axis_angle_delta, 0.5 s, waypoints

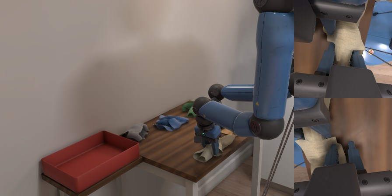R 435 6 17, -3 34 -94, 100 9 0, 24. L 386 51 21, 2 -30 -95, -100 -4 0, 34. Base. Camera -336 1121 702, 67 -66 -33, -71 -70 -5

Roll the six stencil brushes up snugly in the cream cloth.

right position: -0.6 0.0 -0.2; rotation: 0.10 -0.38 -0.92 0.4; gripper: 1.6
left position: 0.0 0.1 0.0; rotation: -0.82 -0.57 0.03 0.4; gripper: 3.4
base: 0.0 0.0 0.0
